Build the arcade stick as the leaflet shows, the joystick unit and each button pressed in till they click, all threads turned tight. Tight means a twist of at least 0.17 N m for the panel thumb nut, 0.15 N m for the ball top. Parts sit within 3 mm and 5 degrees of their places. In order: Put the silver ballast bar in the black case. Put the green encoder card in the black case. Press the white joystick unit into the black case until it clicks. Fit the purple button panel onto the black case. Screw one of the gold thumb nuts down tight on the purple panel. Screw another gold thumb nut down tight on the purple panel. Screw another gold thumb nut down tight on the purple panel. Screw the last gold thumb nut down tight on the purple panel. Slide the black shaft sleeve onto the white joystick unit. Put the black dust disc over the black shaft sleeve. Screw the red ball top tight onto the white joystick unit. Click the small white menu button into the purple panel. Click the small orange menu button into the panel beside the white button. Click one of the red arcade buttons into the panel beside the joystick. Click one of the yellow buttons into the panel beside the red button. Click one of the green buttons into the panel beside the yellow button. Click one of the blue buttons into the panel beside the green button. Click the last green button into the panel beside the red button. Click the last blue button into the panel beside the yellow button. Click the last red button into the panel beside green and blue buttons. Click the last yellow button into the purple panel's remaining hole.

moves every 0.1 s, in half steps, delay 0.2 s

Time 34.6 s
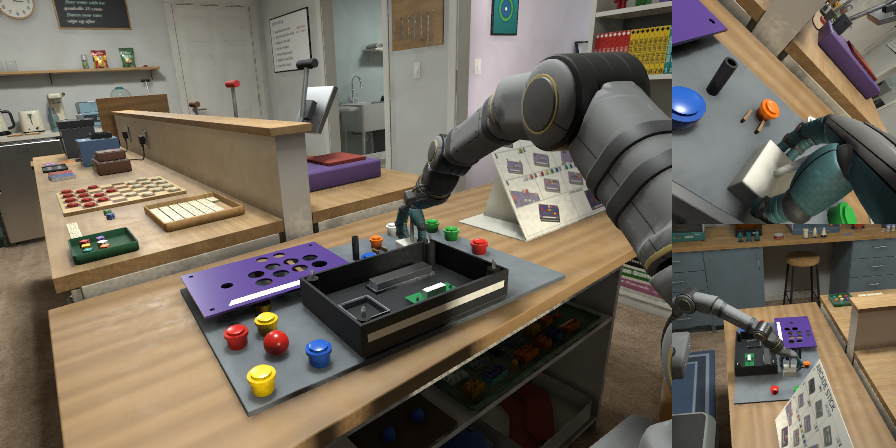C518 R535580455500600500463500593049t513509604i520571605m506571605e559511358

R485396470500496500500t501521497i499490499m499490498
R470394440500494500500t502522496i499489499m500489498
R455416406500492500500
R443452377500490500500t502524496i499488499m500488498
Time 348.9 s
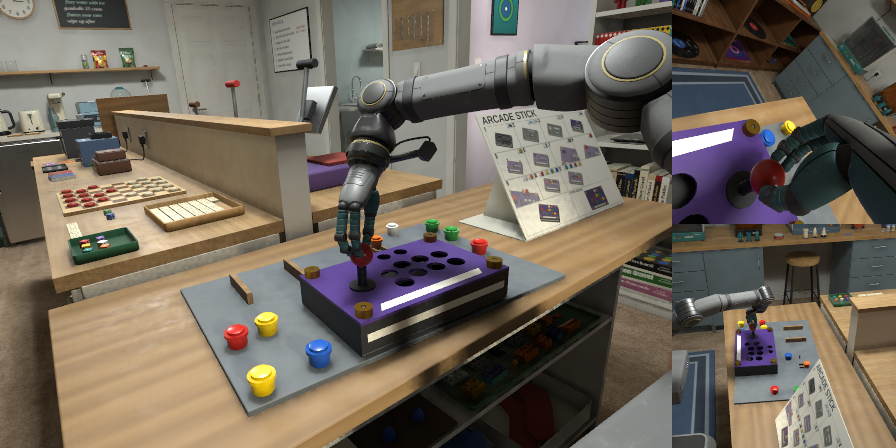C518 R506558396500600500434500425023t512521604i520557605m506557605e586505375

R502510502500640500500
R503510504500632500500
R505510503500620500500
R504510501500608502500
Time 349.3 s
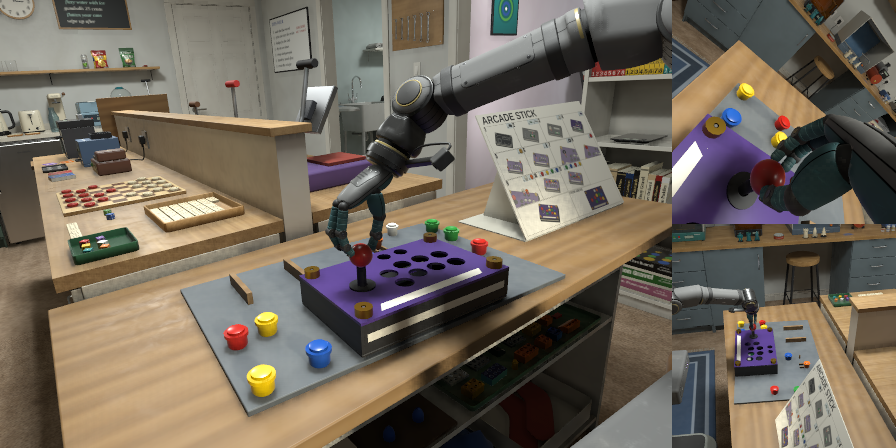C518 R506558396500600500402500478023t512521604i520557605m505557605e592494364

R502510502500598502500
R502510500500592500500
R502510502500590500500
R500510500500588500500
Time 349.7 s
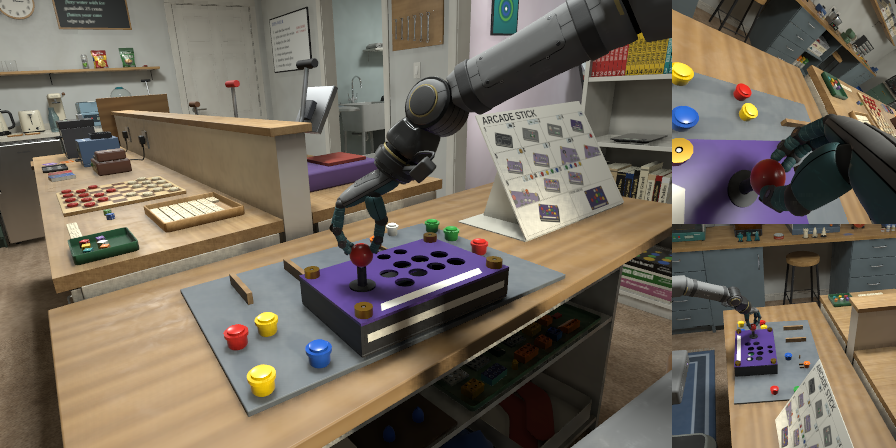C518 R506558396500600500406500535023t511521604i520557605m505557605e591486347

R500510500500590502500
R500510502500590502500t503507499
R500510502502594502500
R501510504502602500500
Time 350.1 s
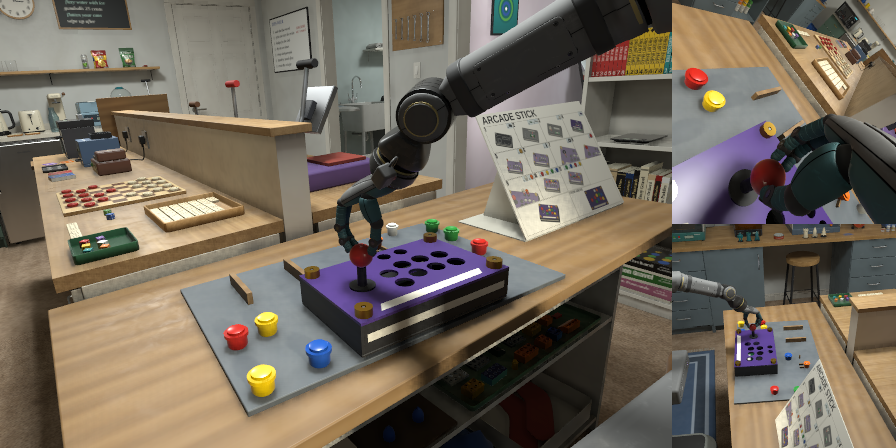C518 R506558396500600499437501578023t512521604i520557605m505557605e588485340

R500510502502614500500
R500510502502628500500
R500510502502640500500
R500510502502646498500
